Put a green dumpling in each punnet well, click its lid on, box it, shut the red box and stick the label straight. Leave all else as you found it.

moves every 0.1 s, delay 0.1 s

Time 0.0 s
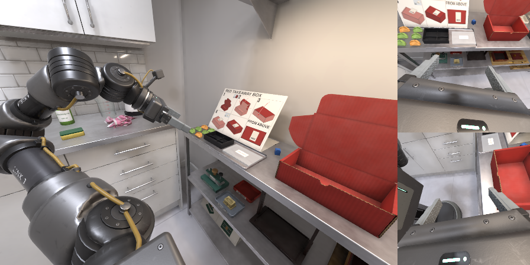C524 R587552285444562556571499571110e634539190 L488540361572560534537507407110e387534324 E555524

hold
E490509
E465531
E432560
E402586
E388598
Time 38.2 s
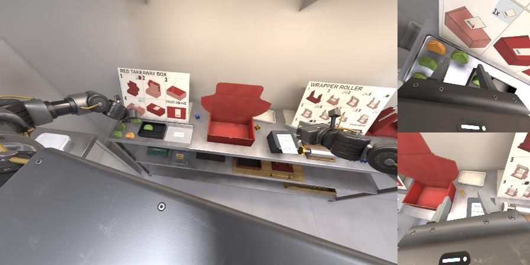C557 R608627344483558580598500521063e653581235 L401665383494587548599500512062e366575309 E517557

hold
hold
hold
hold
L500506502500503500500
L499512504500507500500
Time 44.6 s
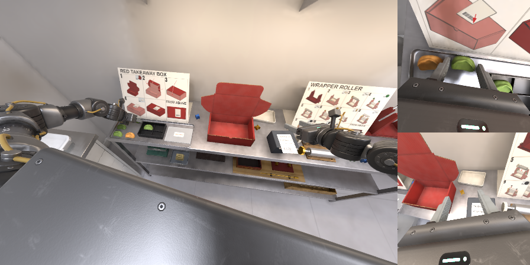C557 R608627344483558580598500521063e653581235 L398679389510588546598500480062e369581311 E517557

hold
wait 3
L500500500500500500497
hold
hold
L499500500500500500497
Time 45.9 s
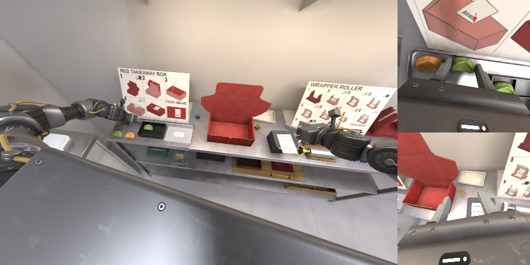C557 R608627344483558580598500521063e653581235 L398680389509588546598500480054e370582311 E517557

hold
hold
L500500500500500500497
hold
hold
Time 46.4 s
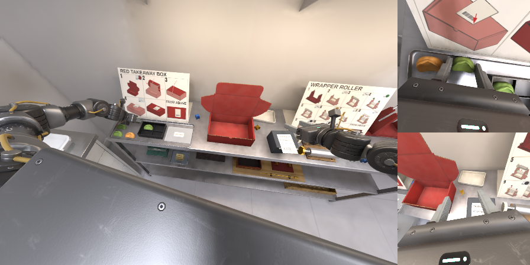C557 R608627344483558580598500521063e653581235 L398680390509588546598500480051e370582311 E517557

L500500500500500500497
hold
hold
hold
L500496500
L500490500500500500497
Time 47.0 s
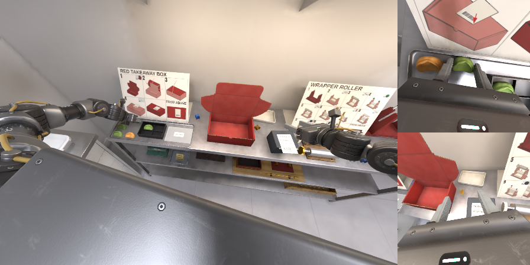C557 R608627344483558580598500521063e653581235 L398680390509588546598500480048e370582311 E517557

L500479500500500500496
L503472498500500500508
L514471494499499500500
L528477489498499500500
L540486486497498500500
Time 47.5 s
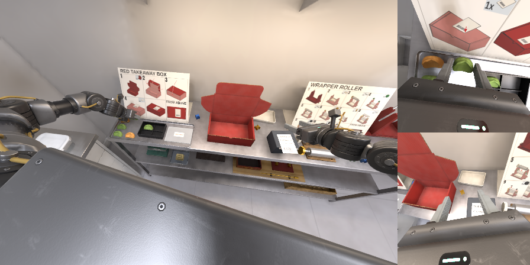C557 R608627344483557580598500521063e653581235 L402669388509589545598500480047e367576310 E517557

L547493483496498501508
L550498481496498501500
L551498481496497501500
L549499481496497501500
L547500483496498501500
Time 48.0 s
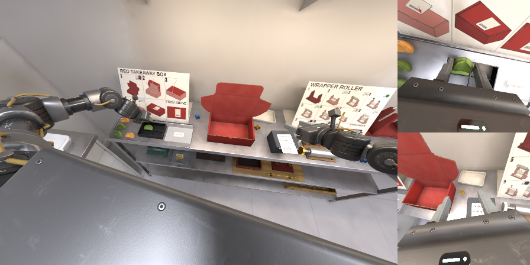C557 R608627344483558580598500521063e653581234 L425666379506591540599500485047e372579315 E517557

L535505487497498500500e521510516
L522510492
L509508496
hold
hold
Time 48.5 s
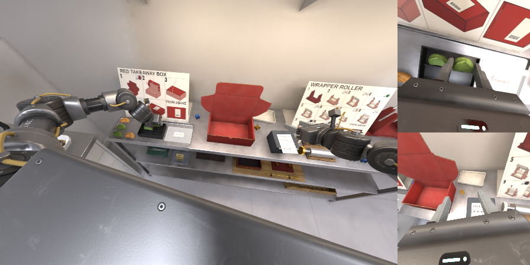C557 R607627344483558580598500521063e653581234 L438668375505593537599500487047e381584322 E517557

hold
hold
L502506501
L503513501499500501500
L502516500
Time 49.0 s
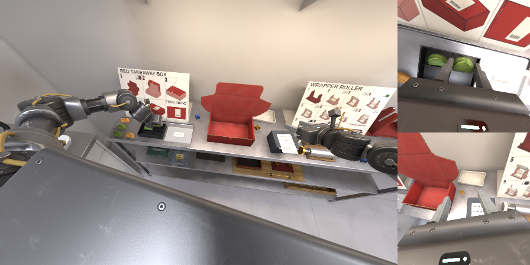C557 R607627344483558580598500521063e653581235 L438670375505593537599500487047e381585322 E517557

L501515500
L500514500
L501512500501500500510
L500507500501500500509
hold
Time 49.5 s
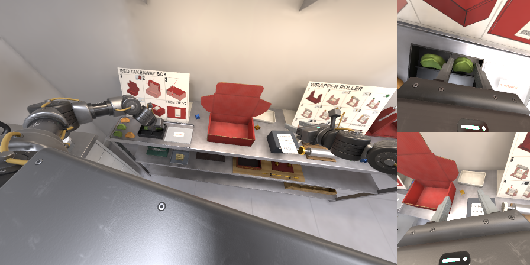C557 R608627344483558580598500521063e653581235 L439677375504593537599501487048e384588322 E517557

hold
hold
hold
hold
hold
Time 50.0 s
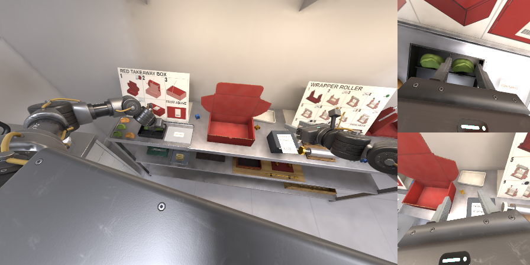C557 R608627344483558580598500521063e653581234 L439677375504593537599501487055e384589322 E517557

hold
L499499500
hold
hold
hold
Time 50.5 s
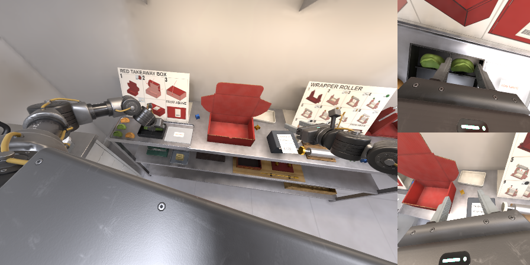C557 R608627344483558580598500521063e653581234 L438677375504593537599500487055e383589321 E517557

L500489499
L500477499
L500468500
L498467499500501500500
L484476495503502499500
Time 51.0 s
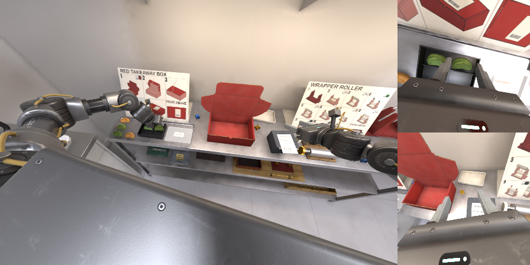C557 R608627344483558580598500521063e653581235 L438668375505593537599500487056e382585322 E517557

L468488490506503498500
L453498485509505497500
L447500483510506497500
L446501482511506497500
L447502483512505496500
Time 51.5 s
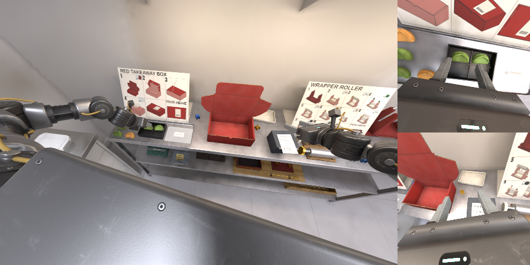C557 R608627344483557580598500521063e653581235 L420663369511587548598499480056e366576308 E517557

L446502484512505496500
L446501484512506497500
L445501483512506497500
L445502482512506497500
L444502482512506497500
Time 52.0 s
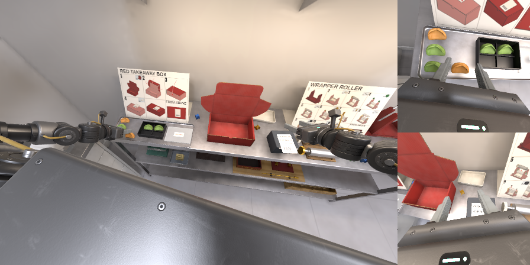C557 R608627344483557580598500521063e653581235 L393664360520576562596499471056e353562291 E517557

L449503484512505497500
L462507488509504498500
L476511491506503499506
L489508496
L496504499
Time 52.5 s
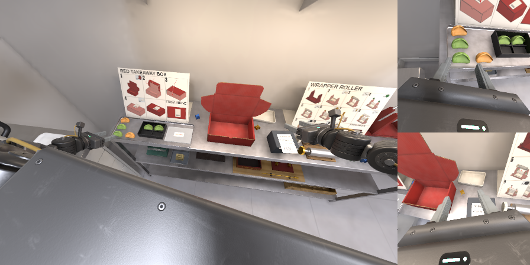C557 R608627344483558580598500521063e653581235 L374667354528565571593500463056e351562287 E517557

hold
hold
hold
hold
hold
L502505504500496499500
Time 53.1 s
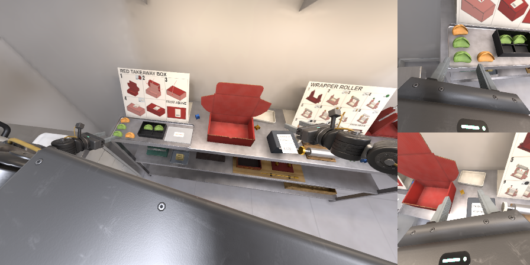C557 R608627344483558580598500521063e653581235 L373668354528565571593500463062e351563287 E517557

L504510509500491499500
L506515513500488500500
L507516514500488500500
L506516515500492500500
L505513514500496500500
